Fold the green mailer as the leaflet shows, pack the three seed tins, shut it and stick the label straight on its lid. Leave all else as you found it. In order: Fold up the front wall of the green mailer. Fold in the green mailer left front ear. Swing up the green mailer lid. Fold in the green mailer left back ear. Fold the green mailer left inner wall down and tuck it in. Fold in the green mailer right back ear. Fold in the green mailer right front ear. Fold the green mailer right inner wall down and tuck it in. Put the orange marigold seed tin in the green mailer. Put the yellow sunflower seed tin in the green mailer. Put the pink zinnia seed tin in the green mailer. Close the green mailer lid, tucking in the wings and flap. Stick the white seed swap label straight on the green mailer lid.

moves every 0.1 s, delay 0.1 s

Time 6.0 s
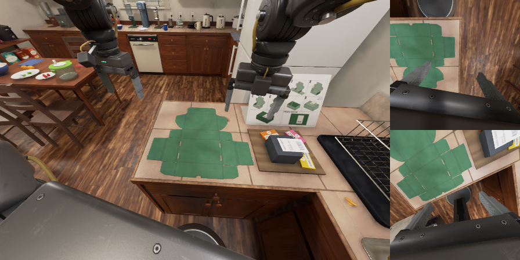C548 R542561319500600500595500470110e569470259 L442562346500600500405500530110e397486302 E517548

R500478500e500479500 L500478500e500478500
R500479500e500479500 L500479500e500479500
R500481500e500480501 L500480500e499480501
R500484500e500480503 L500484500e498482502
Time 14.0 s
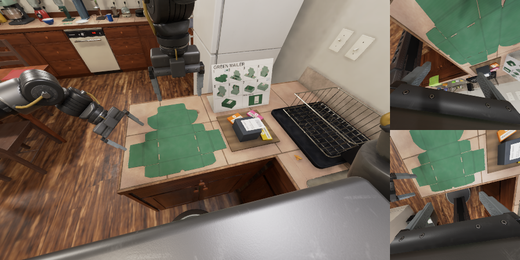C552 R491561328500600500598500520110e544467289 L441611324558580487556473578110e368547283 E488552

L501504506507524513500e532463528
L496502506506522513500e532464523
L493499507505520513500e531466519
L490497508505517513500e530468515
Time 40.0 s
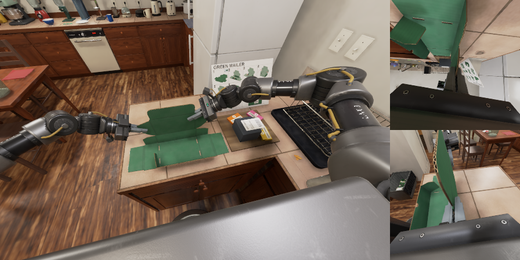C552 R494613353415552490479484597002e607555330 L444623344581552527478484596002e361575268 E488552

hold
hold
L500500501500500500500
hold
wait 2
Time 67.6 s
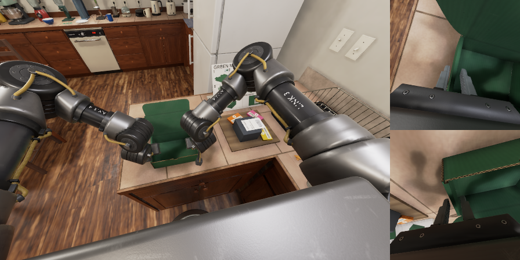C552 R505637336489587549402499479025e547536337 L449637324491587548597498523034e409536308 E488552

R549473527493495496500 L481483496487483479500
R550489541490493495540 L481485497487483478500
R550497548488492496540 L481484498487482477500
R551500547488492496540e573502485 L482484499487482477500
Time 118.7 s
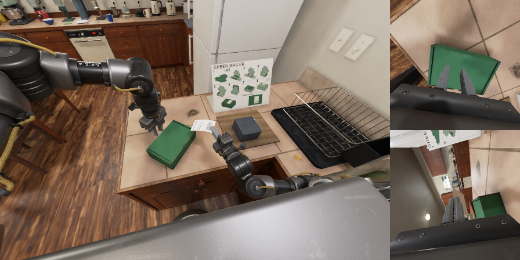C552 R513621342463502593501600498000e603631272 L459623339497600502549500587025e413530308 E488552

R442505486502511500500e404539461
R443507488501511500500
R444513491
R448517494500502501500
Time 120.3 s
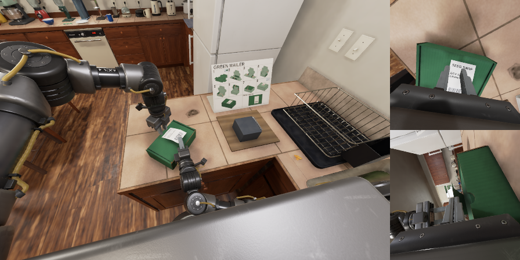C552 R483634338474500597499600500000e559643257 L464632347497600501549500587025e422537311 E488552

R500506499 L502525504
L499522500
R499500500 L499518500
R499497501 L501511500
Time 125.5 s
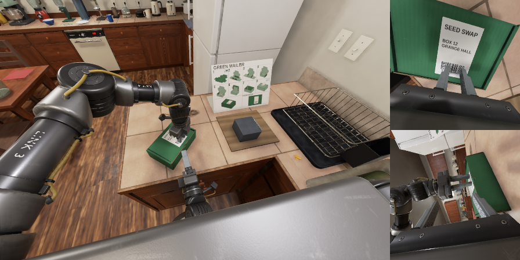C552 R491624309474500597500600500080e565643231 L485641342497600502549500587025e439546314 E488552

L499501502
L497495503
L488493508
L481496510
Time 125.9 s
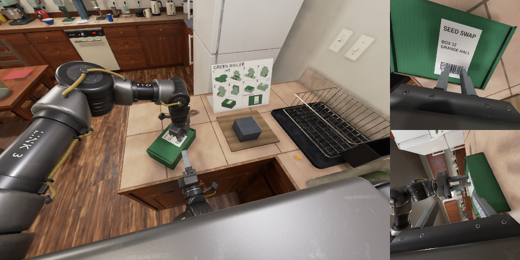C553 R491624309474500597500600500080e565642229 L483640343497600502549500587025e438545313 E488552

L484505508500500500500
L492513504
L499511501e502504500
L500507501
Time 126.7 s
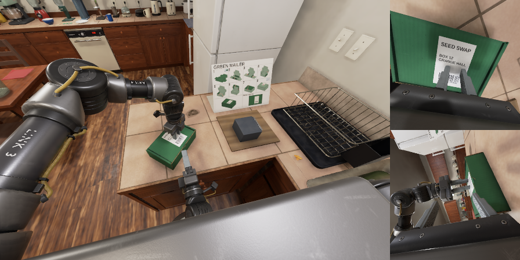C552 R491624309474500597500600500080e565642229 L476639347497600501549500587025e434543313 E488552

L485505507
L493513503
L499511501
L500502501
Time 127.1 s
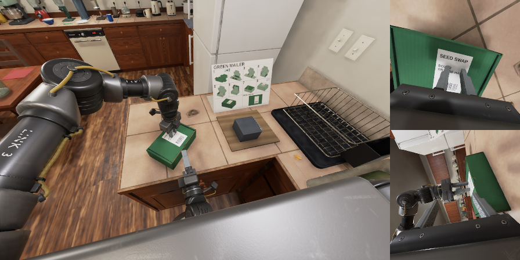C552 R491624309474500597500600500080e566642230 L473640349497600501549500587025e433544313 E488552

hold
hold
hold
hold
L499496501
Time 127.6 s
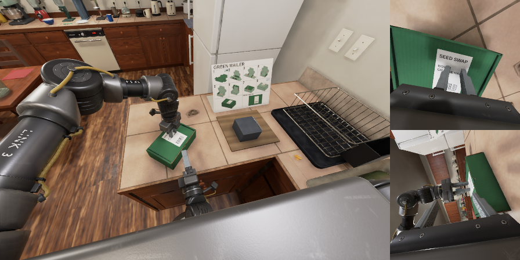C552 R491624309474500597500600500080e565642230 L473640349497600502549500587025e432544313 E488552

L497493502
L488494506
L481498510
L484503509
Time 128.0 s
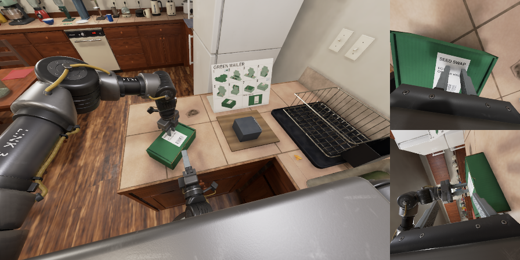C552 R491624309474500597500600500080e565642230 L468638352497600502549500587025e430543313 E488552

L492506505
L498506501
L500504500
L501503500
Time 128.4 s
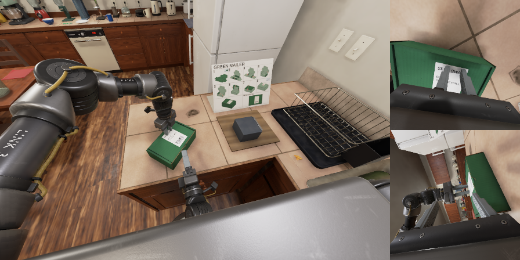C552 R491624309474500597500600500080e565642230 L467640352497600502549500587025e429544313 E488552

L500505500
hold
R500500501 L500503500
L500492500
R502499500 L499480497500500500540
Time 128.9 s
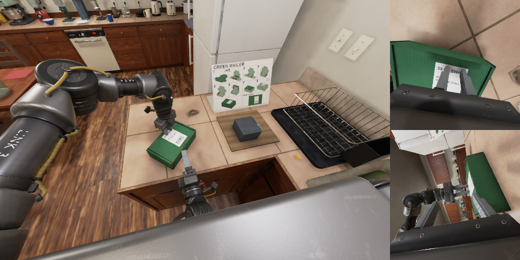C552 R491624309474500597500600500080e565642230 L467640352497600501549500587025e429543313 E488552

R512493496 L493475483500500500540
R524487492 L487479467500500500540
R530484490 L483481460500500500540
R531484491 L482481459500500500527e464482489
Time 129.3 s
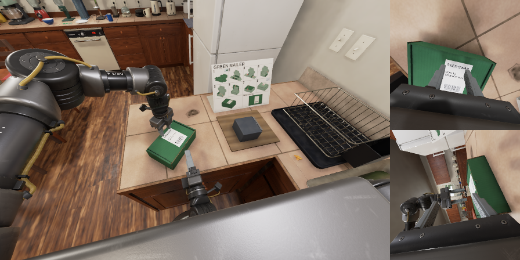C552 R498620307474500597500600500080e572642227 L463631344497600502549500587059e417536310 E488552

R531484492e525493481 L482482459e469480488
R528485493e523492478 L483483459e474474487
R518491495 L483482459e477474486
R507496497 L482482458e476478485
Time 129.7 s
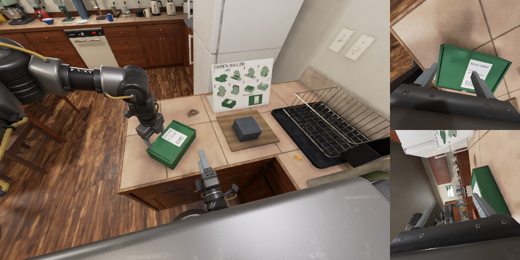C552 R510614303474500597500600500080e581639220 L455622325497600503549499587079e405526305 E488552

L482482458
L483484462
L489490476
L496496490
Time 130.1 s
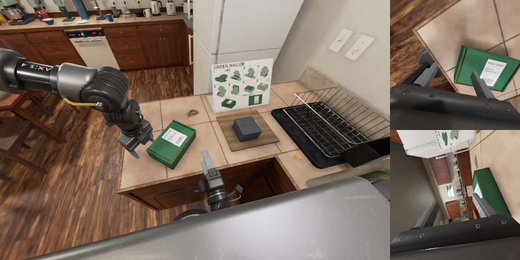C552 R510614303474500597500600500080e582639220 L449616310497600503550499587079e397521299 E488552

hold
hold
hold
hold
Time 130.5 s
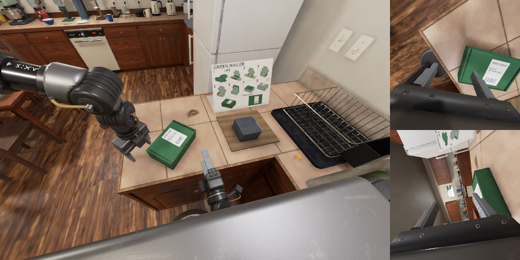C552 R510614303474500597500600500080e581639220 L448616310497600502549500587079e396520299 E488552

L499500499
R500500498
L500500499
R500500499
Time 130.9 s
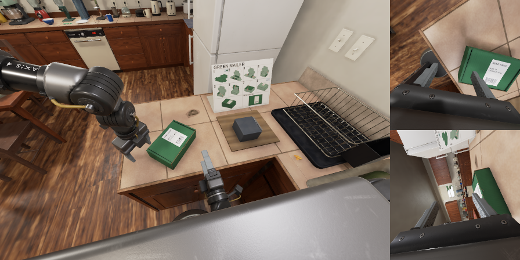C552 R510614303475500597500600500080e581639220 L448616310497600502549500587079e396520299 E488552

hold
hold
hold
hold
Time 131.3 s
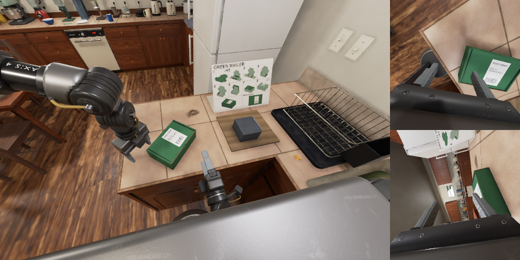C552 R510614303474500597500600500080e581639220 L448616310497600502549500587079e396520299 E488552

hold
hold
hold
hold
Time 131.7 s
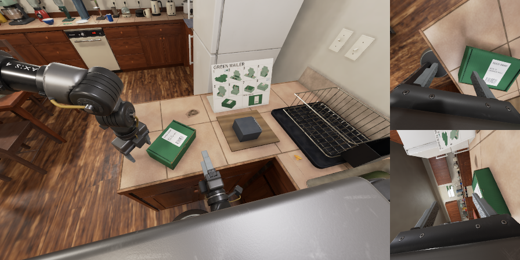C552 R510614303474500597500600500080e581639220 L448616309497600502549500587079e396520299 E488552

done
